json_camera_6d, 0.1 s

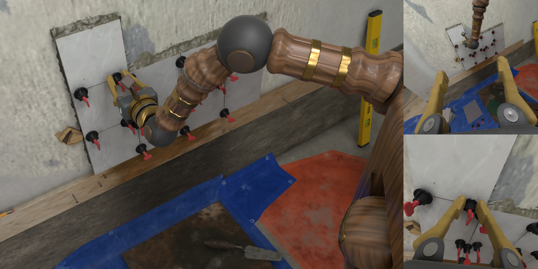R -201 -133 1025, -55 -60 59, 84 -39 38, 22. L -21 222 592, -20 -65 73, 98 -9 19, 100. Camera 1373, 0 -70 -72
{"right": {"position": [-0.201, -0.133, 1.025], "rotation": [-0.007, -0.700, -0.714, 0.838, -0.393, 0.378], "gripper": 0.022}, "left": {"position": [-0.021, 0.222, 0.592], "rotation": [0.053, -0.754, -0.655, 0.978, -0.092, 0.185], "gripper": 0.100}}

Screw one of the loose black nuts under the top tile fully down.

{"right": {"position": [-0.200, -0.133, 1.024], "rotation": [0.001, -0.700, -0.714, 0.838, -0.389, 0.382], "gripper": 0.037}, "left": {"position": [-0.021, 0.222, 0.592], "rotation": [0.054, -0.754, -0.655, 0.978, -0.091, 0.186], "gripper": 0.100}}
